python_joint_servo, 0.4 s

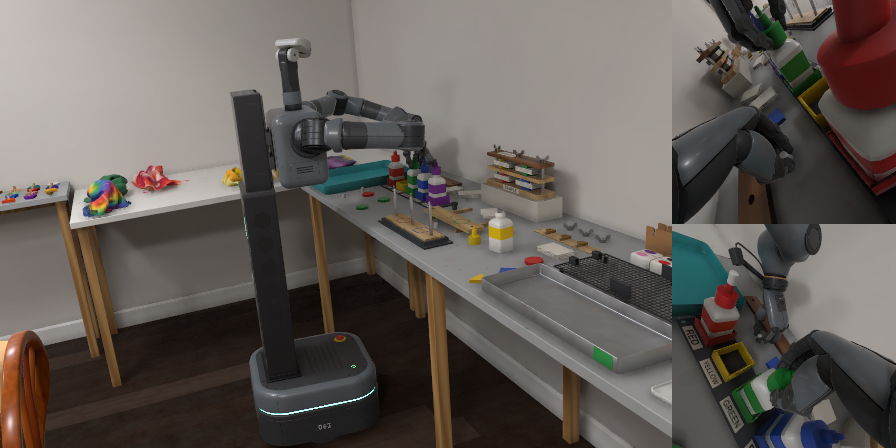R joints 79 32 -77 110 48 -69 67, 517 142 129, 1 0 -100, 83 55 1, 28, tips 17 24 123, 26 70 124, 6 68 124, -13 42 57. L joints 78 69 -93 78 141 -55 -79, 600 282 19, 1 0 -100, -14 99 0, 4, tips 17 -36 123, 24 -57 124, 6 -57 124, -14 -42 57. Torso joints 587. Base. Camera -245 -2224 669, 17 94 -29, 97 -21 -10
right.servo_j([1.385, 0.557, -1.340, 1.912, 0.846, -1.203, 1.165])
right.gripper.move(0.028)
right.move_thumb(0.017, 0.024, 0.123)
right.move_index(0.026, 0.070, 0.124)
right.move_middle(0.006, 0.068, 0.124)
right.move_ring(-0.013, 0.042, 0.057)
left.servo_j([1.360, 1.204, -1.621, 1.359, 2.453, -0.967, -1.380])
left.gripper.move(0.004)
left.move_thumb(0.017, -0.036, 0.123)
left.move_index(0.024, -0.057, 0.124)
left.move_middle(0.006, -0.057, 0.124)
left.move_ring(-0.014, -0.042, 0.057)
torso.move(0.587)
base.move(0.000, 0.000, 0.000)

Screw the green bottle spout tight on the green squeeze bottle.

right.servo_j([1.396, 0.450, -1.343, 1.867, 0.776, -1.460, 1.508])
right.gripper.move(0.012)
right.move_thumb(0.021, 0.054, 0.113)
right.move_index(0.025, 0.053, 0.120)
right.move_middle(0.006, 0.053, 0.118)
right.move_ring(-0.013, 0.043, 0.057)
left.gripper.move(0.000)
left.move_thumb(0.017, -0.045, 0.120)
left.move_index(0.024, -0.052, 0.123)
left.move_middle(0.006, -0.051, 0.122)
left.move_ring(-0.013, -0.042, 0.057)
